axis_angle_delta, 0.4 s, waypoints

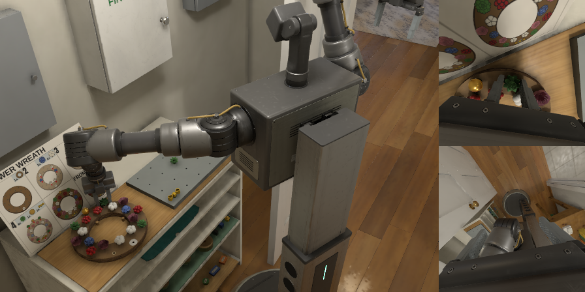R 30 -372 1486, 2 11 -99, -100 -7 -3, 110. L 464 529 892, 0 0 -100, -25 -97 0, 33. Base. Camera -736 764 2031, 67 -42 -62, -55 -83 -3

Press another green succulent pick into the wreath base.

right position: 0.0 0.0 0.0
left position: 0.0 0.0 -0.6; rotation: 0.16 -0.96 0.21 0.1; gripper: 0.0
base: 0.0 0.0 0.0
